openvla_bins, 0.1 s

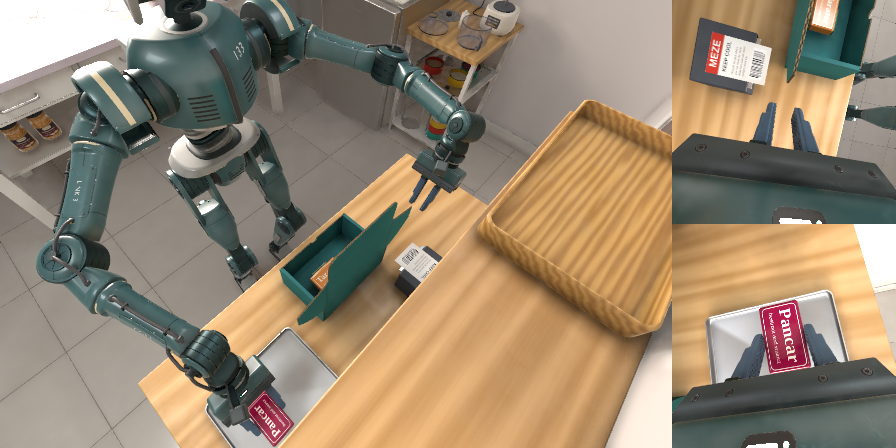R -138 383 657, 40 78 48, -69 60 -41, 54. L 209 -55 826, -33 74 59, -72 -60 35, 23. Base. Camera 837, 3 -53 -85

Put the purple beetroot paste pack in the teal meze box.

127 109 133 128 128 128 118 128 128 128 128 128 128 52 128 128 128
